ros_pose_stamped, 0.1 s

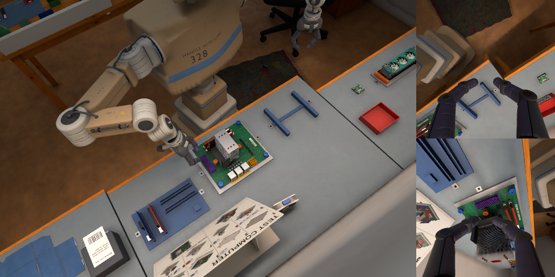R 333 -312 942, 22 29 -93, -79 62 0, 24, tips 0 -20 146, 0 20 147. L 306 332 992, 1 0 -100, 70 71 1, 28, tips 0 23 146, 0 -22 147. Base. Camera 725 -516 1866, -39 27 -88, 68 72 -8
right_pose: {position: {x: 0.3331, y: -0.3115, z: 0.9416}, orientation: {x: -0.430, y: 0.884, z: 0.083, w: 0.166}}
right_gripper: {position: 0.0244}
right_thumb: {thumb_x: 0.0000, thumb_y: -0.0205, thumb_z: 0.1460}
right_index: {index_x: 0.0000, index_y: 0.0205, index_z: 0.1468}
left_pose: {position: {x: 0.3058, y: 0.3319, z: 0.9920}, orientation: {x: 0.380, y: 0.925, z: 0.003, w: 0.002}}
left_gripper: {position: 0.0279}
left_thumb: {thumb_x: 0.0000, thumb_y: 0.0225, thumb_z: 0.1458}
left_index: {index_x: 0.0000, index_y: -0.0220, index_z: 0.1467}
base: {forward: 0.0000, left: 0.0000, turn_left: 0.000}

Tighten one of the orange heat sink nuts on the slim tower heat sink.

right_pose: {position: {x: 0.3200, y: -0.3229, z: 0.9696}, orientation: {x: -0.409, y: 0.910, z: 0.031, w: 0.068}}
right_gripper: {position: 0.0241}
right_thumb: {thumb_x: 0.0000, thumb_y: -0.0201, thumb_z: 0.1460}
right_index: {index_x: 0.0000, index_y: 0.0204, index_z: 0.1469}
left_pose: {position: {x: 0.3059, y: 0.3320, z: 0.9919}, orientation: {x: 0.380, y: 0.925, z: 0.002, w: 0.002}}
left_gripper: {position: 0.0282}
left_thumb: {thumb_x: 0.0000, thumb_y: 0.0230, thumb_z: 0.1458}
left_index: {index_x: 0.0000, index_y: -0.0221, index_z: 0.1467}
base: {forward: 0.0000, left: -0.0001, turn_left: 0.000}
